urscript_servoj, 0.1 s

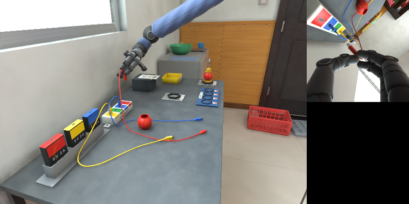R joints 70 49 -101 65 -21 71 -3, 850 -289 181, -7 97 -22, -71 11 69, 0, tips 0 -8 159, 15 6 162, -15 9 159. Torso joints 864. Base. Camera 456 441 397, 31 -86 -40, -95 -32 -3
servoj([1.2206, 0.8543, -1.7575, 1.1290, -0.3612, 1.2373, -0.0539])
rq_move(255)
set_thumb([0.000, -0.008, 0.159])
set_index([0.015, 0.006, 0.162])
set_middle([-0.015, 0.009, 0.159])
set_torso([0.864])
set_base([0.000, 0.000, 0.0000])

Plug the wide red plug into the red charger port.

servoj([1.1383, 0.7971, -1.7159, 1.0236, -0.3154, 1.2852, -0.0660])
set_thumb([0.000, -0.005, 0.156])
set_index([0.015, 0.001, 0.159])
set_base([0.000, 0.000, 0.0006])
